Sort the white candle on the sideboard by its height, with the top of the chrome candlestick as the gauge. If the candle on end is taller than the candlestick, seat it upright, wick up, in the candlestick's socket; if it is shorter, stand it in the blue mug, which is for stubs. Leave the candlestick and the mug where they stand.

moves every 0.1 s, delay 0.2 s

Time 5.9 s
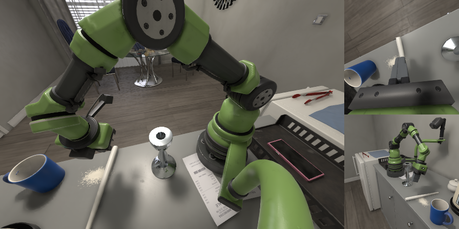C540 R450572300488594532599512503000

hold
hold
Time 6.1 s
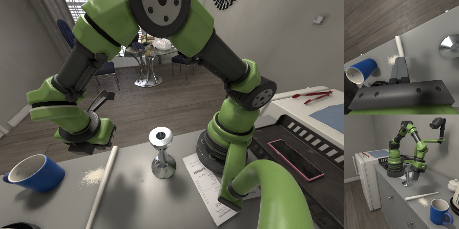C540 R451571300488595529599512502000

R497503499503500499540
R494507497507499497540
R491512495512499496540
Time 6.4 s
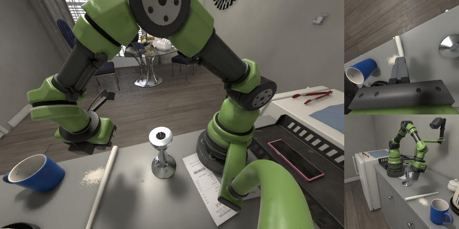C540 R451571300488595529599512502000

R489516494516498494521
R489522494517498494500
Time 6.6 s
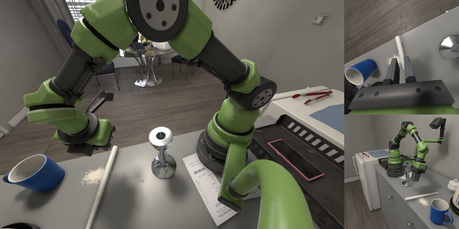C540 R450572300489594532599510503025

R490527494517498495500
R493533495514499497500
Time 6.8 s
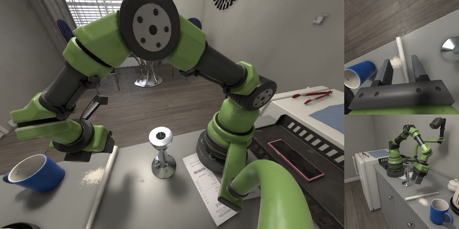C540 R448574299492591540600507504046

R496537497511499498500
R498538501
